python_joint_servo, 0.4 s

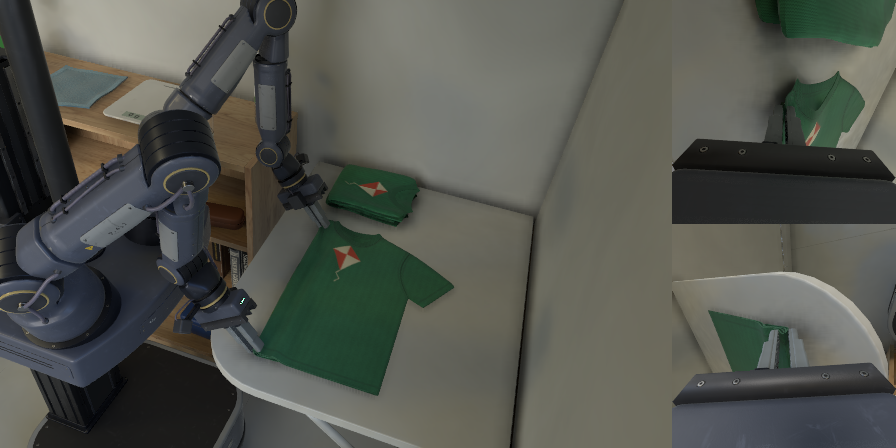R joints -35 59 5 135 -127 52 72, 360 -27 785, 60 0 -80, -80 0 -60, 12. L joints 36 31 -14 135 -41 -33 -98, 360 372 785, 60 0 -80, 80 0 60, 3. Torso joints 486. Base. Camera 667 -640 1684, -20 74 -65, 94 32 8
right.servo_j([-0.611, 1.032, 0.083, 2.357, -2.219, 0.916, 1.264])
right.gripper.move(0.012)
left.servo_j([0.629, 0.540, -0.244, 2.363, -0.718, -0.574, -1.717])
left.gripper.move(0.003)
torso.move(0.486)
base.move(0.000, 0.000, 0.000)

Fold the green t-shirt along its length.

right.gripper.move(0.014)
left.servo_j([0.631, 0.540, -0.244, 2.363, -0.721, -0.574, -1.717])
left.gripper.move(0.014)
